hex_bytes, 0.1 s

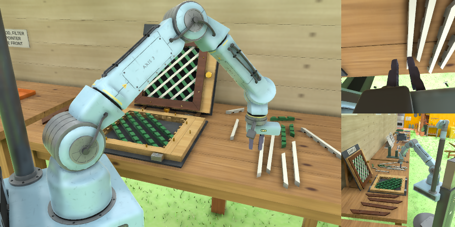R 281 452 831, 1 100 0, 98 -1 -19, 18. Base. Camera 524, 0 37 93, 100 0 0

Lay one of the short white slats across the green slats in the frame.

7C293981C809800876BF3800800800
